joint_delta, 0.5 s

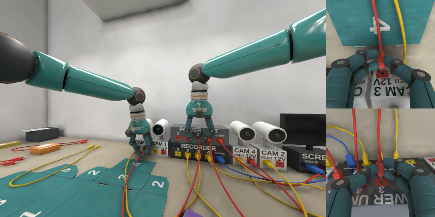R joints 109 38 -84 68 93 -81 -29, 612 -72 947, 14 -2 -99, 13 99 0, 6, tips 0 -12 145, 12 11 146, -12 11 146. L joints 99 46 -83 69 89 -70 -58, 639 153 879, 19 -5 -98, 23 97 0, 6, tips 0 13 145, 12 -11 146, -12 -10 147. Torso joints 449. Base. Head 7 0. Camera 195 11 1064, 99 12 0, 12 -99 0

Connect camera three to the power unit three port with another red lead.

R499480503448501496472494t500519491i500484493m500485494 L501475505447505496470494t500486494i500512495m500512495
